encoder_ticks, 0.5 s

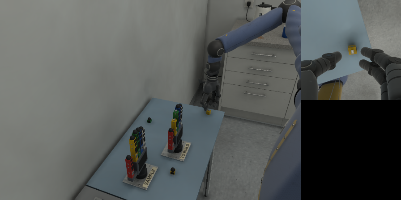R joints 131 67 -143 127 -70 3 -109, 557 -455 66, 1 0 -100, -29 -96 0, 40, tips 0 -32 177, 15 31 178, -15 30 178. Torso joints 630. Base. Camera 176 768 941, 45 -70 -55, -85 -52 -4
3536,2805,427,3494,1254,2083,808,40,0,-32,177,15,31,178,-15,30,178,630,0,0,2048

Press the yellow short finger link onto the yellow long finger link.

3455,2821,486,3482,1246,2048,799,25,0,-23,177,15,22,178,-15,22,178,630,0,0,2048
